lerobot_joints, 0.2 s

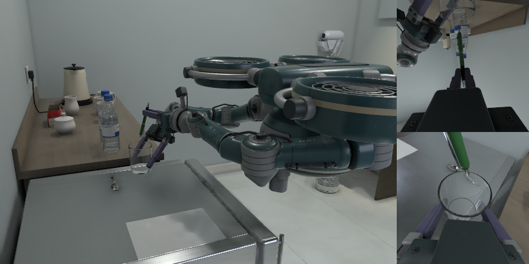R joints -4 66 16 94 97 -60 -40, 406 -359 33, 66 42 -63, 53 -85 0, 74. L joints 84 -14 -84 69 17 -17 -116, 386 -311 216, 38 -92 -4, 92 38 0, 8. Torso joints 462. Camera 623 683 473, -36 -88 -30, -93 38 1
{"right_j1.pos": -4.2, "right_j2.pos": 66.3, "right_j3.pos": 15.5, "right_j4.pos": 94.2, "right_j5.pos": 97.5, "right_j6.pos": -59.9, "right_j7.pos": -39.6, "right_grip.pos": 93, "left_j1.pos": 83.9, "left_j2.pos": -14.2, "left_j3.pos": -84.1, "left_j4.pos": 68.9, "left_j5.pos": 17.3, "left_j6.pos": -16.6, "left_j7.pos": -115.9, "left_grip.pos": 10, "t1.pos": 462.5}

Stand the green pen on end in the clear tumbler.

{"right_j1.pos": -4.2, "right_j2.pos": 66.3, "right_j3.pos": 15.6, "right_j4.pos": 94.2, "right_j5.pos": 97.5, "right_j6.pos": -59.9, "right_j7.pos": -39.7, "right_grip.pos": 85, "left_j1.pos": 86.2, "left_j2.pos": -15.0, "left_j3.pos": -87.2, "left_j4.pos": 67.1, "left_j5.pos": 20.8, "left_j6.pos": -15.3, "left_j7.pos": -115.6, "left_grip.pos": 7, "t1.pos": 462.5}
